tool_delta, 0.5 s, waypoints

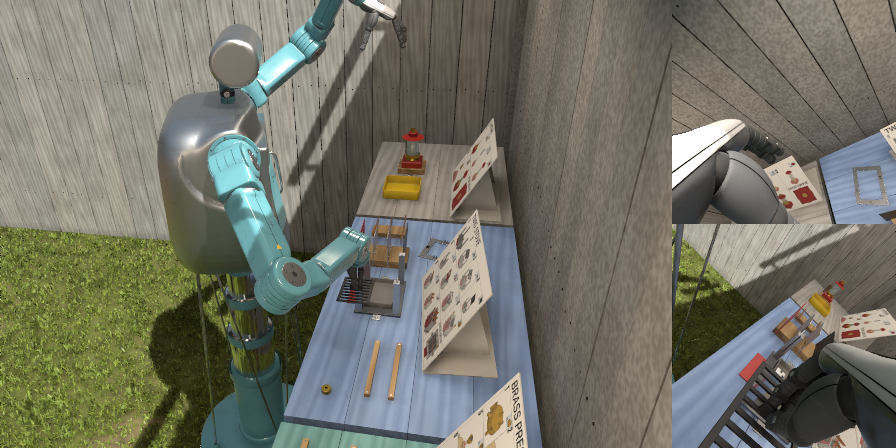R 26 916 1265, 0 100 -1, 20 1 98, 0, tips 15 39 124, 24 54 126, 6 54 125. L 124 364 1675, 0 100 0, -99 0 -14, 96, tips 15 12 123, 21 -106 124, 4 -106 125. Base. Camera 1073, -2 50 87, 100 3 0

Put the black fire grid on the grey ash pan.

R467607450499500500500t501514496i499493497m500493497 L500500500 B500500500
